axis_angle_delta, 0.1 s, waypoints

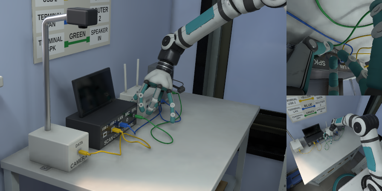R 708 31 922, 12 45 -89, 1 89 45, 17, tips 0 -17 146, 90 -29 145, 9 11 146, -13 14 146, -89 -29 145. Camera 127 1145 1376, 45 -84 -30, -87 -49 5

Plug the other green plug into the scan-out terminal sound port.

position: -5.0 -0.8 1.5; rotation: -0.66 -0.66 0.35 5.9; gripper: 2.3; thumb: 0.0 -0.3 0.1; index: 2.0 -0.7 -1.3; middle: 0.3 0.5 0.0; ring: 0.1 0.2 0.0; little: -1.7 -0.5 -1.0
